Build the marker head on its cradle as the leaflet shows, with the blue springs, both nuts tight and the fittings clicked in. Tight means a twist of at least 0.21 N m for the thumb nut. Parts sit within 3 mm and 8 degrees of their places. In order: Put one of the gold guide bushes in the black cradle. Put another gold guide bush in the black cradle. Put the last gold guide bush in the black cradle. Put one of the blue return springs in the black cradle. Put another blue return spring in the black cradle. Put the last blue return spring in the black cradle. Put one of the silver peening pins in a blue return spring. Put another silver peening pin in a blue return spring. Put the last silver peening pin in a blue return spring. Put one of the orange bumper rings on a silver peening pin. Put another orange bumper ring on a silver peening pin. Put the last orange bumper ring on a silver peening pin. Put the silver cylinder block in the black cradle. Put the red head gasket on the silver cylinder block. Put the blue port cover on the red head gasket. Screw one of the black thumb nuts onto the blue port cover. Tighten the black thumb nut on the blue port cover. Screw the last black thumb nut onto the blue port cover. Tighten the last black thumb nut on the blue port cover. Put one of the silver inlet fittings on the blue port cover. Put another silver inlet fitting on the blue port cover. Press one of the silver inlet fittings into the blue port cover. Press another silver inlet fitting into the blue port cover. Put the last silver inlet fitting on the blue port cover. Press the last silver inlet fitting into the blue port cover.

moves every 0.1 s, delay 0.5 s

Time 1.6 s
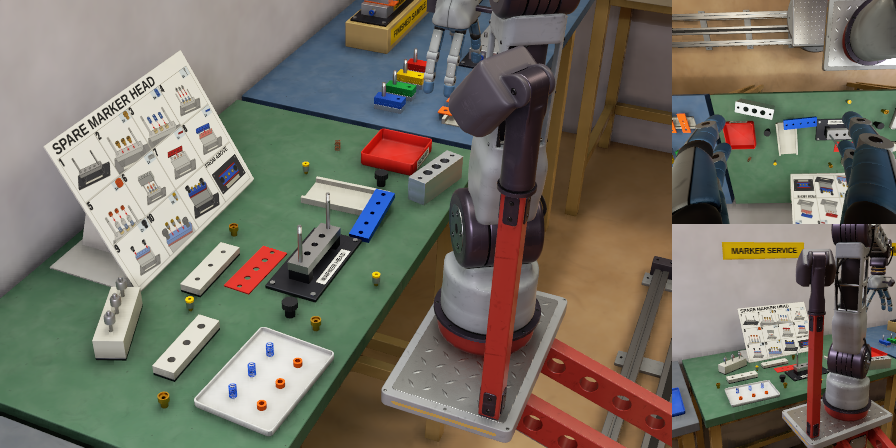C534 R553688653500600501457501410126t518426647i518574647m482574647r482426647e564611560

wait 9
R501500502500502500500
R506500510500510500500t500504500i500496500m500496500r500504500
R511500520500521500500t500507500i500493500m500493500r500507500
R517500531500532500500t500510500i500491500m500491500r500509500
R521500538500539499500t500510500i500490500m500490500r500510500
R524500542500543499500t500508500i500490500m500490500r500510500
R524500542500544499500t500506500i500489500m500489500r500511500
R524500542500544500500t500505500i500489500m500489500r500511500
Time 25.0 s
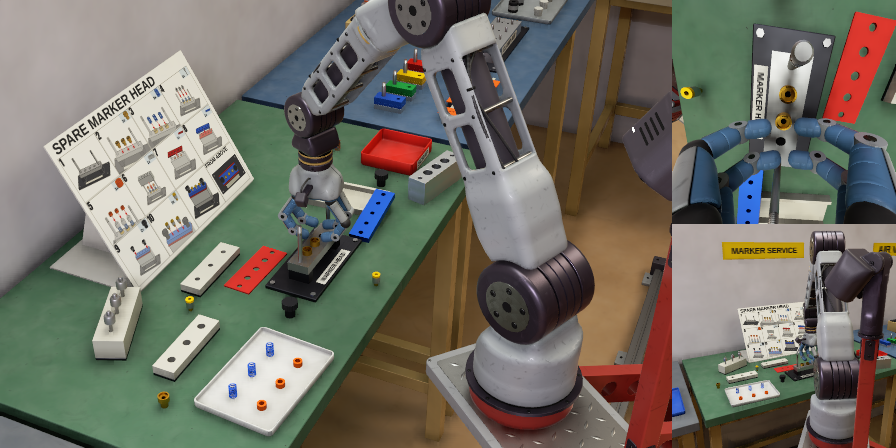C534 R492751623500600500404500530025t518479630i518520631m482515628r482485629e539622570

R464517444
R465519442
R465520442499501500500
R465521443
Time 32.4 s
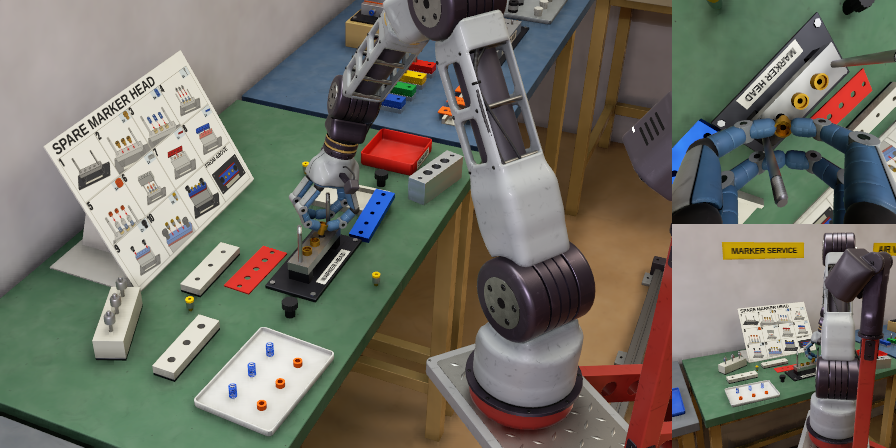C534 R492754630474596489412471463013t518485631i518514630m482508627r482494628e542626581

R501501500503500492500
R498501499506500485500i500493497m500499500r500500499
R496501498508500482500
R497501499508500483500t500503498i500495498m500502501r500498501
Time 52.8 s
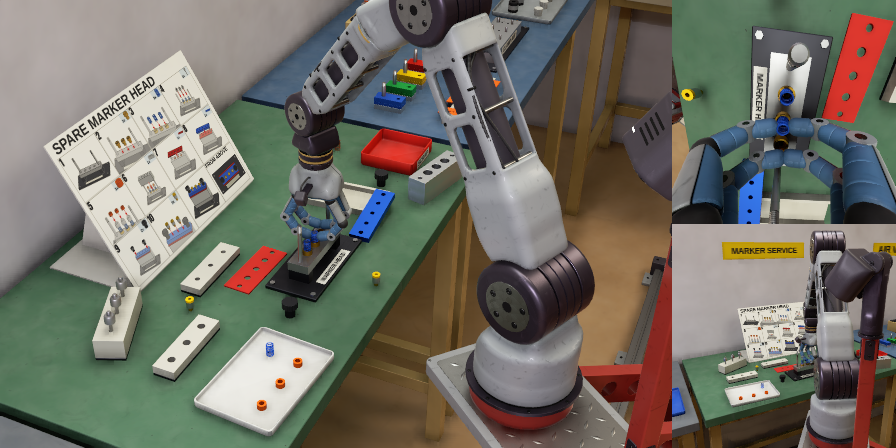C534 R492754623500600500405500530008t518487631i518512631m482505630r482493630e536624572

R500500500500498500500
R499500500500496500500t500499500i500501499m500501499r500499499
R499499500500496500500t500499500i500501500m500501500r500499500
R500490500500499500500t500495500i500505500m500505500r500495500
R500478500500502500500t500495500i500506500m500510500r500492500
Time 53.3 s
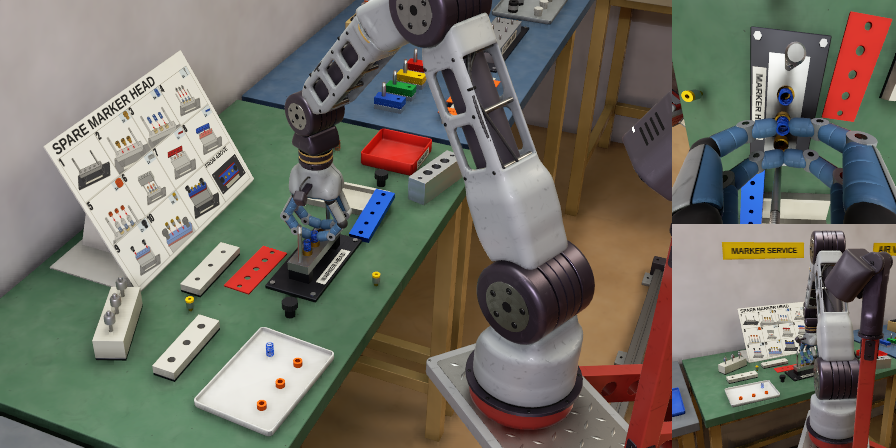C534 R492754623500600500405500532010t518486631i518512631m482506631r482493630e536624572

R500462500t500497500i500504500r500492500
R499452497500503500500t500501500i500501500
R497456483500513499500i500499500
R493471466500525499500r500499501
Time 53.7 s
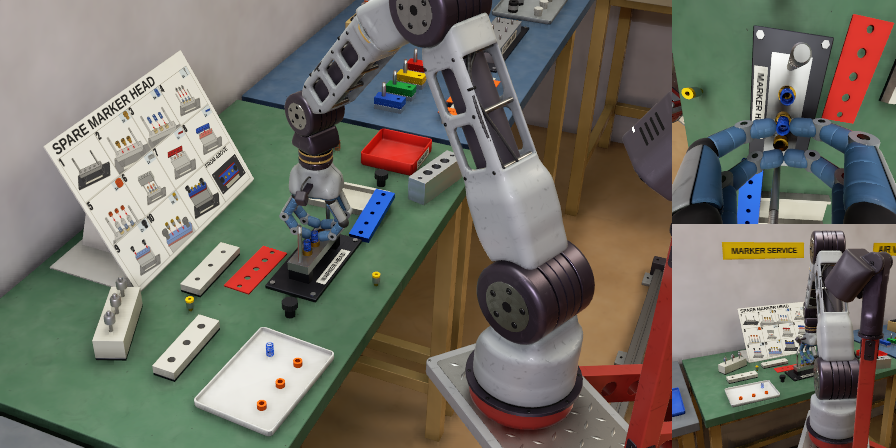C534 R492754623500600500404500528013t518485631i518514631m482507630r482491630e537624572

R490491450500535499500
R488506441500542500500
R486514436500546500500
R487514435500547500500
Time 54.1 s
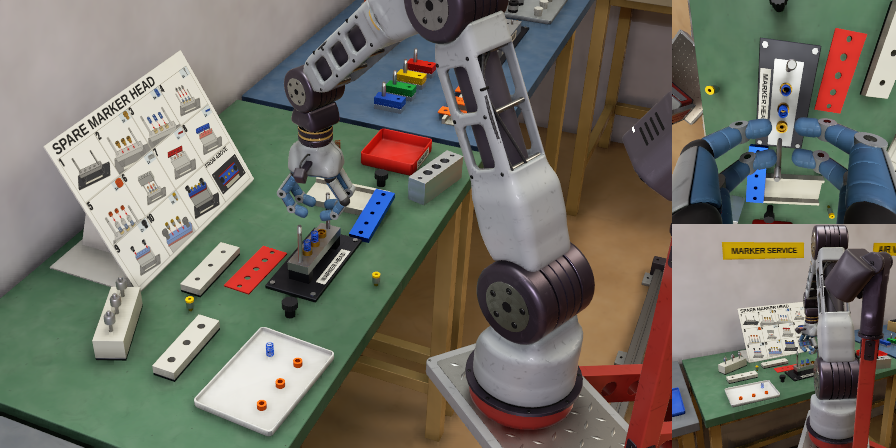C534 R492737622499600500405499532020t518482631i518518631m482517630r482483630e544618563

R487514435500547500500
R487515436500547500500
R486515437500546500500
R487515440500544500500
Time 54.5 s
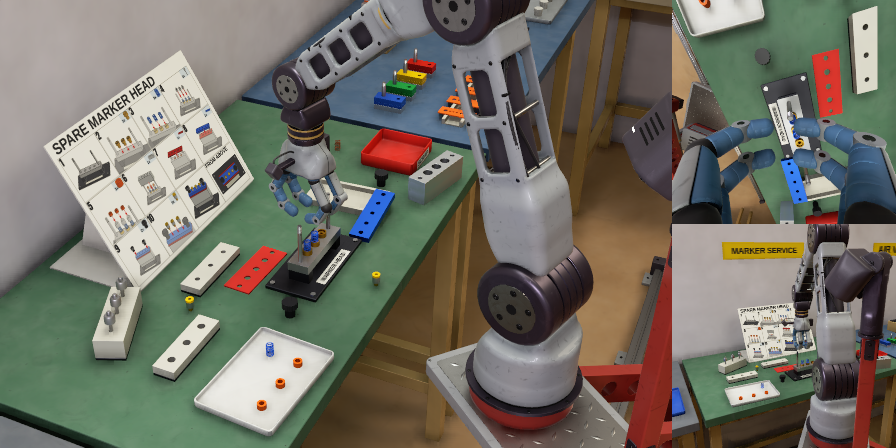C534 R487735601500600500434500575019t518483631i518518631m482517630r482482631e546615552

R489524449500537501500
R492534461500529501500
R495535478499517500500
R498528492
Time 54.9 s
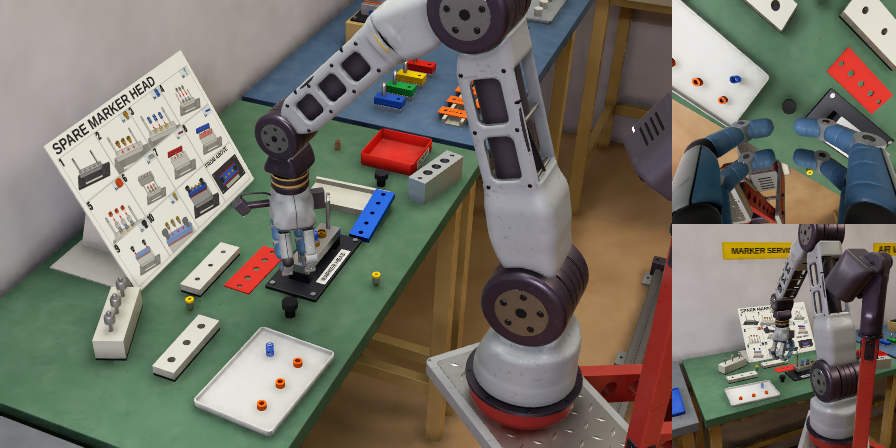C534 R482741574501600501495499600019t518483631i518518631m482517630r482482631e544614544

R500519499
R500511500
R500504500500500501500
R500501500
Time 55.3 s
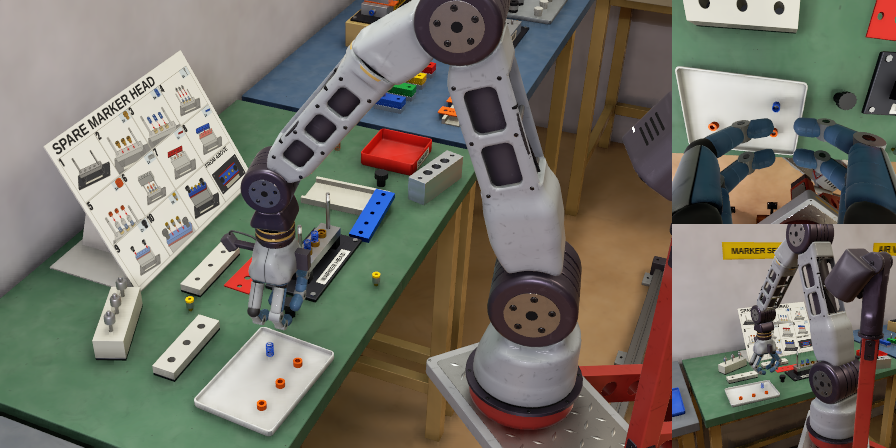C534 R477752554501600501542499591019t518483631i518518631m482517630r482482631e535617540

hold
hold
R500507501
R499515502
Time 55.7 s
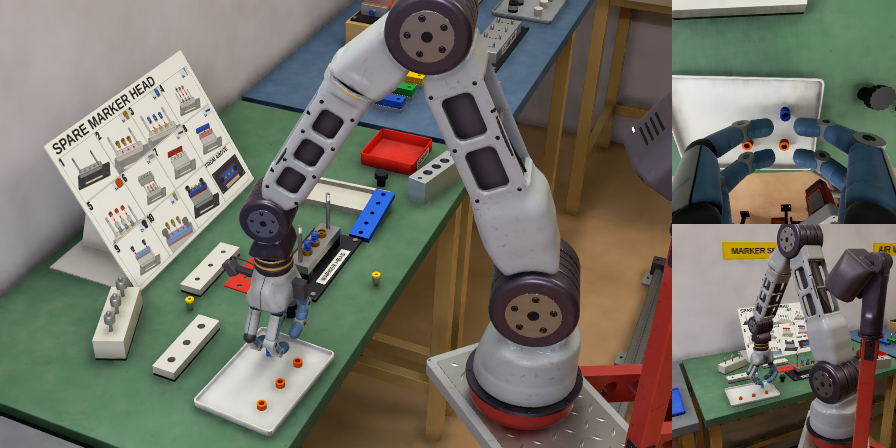C534 R477759554501600500544500590019t518483631i518518631m482517630r482482631e530619541

R499518502
R500515501
R501509500
hold
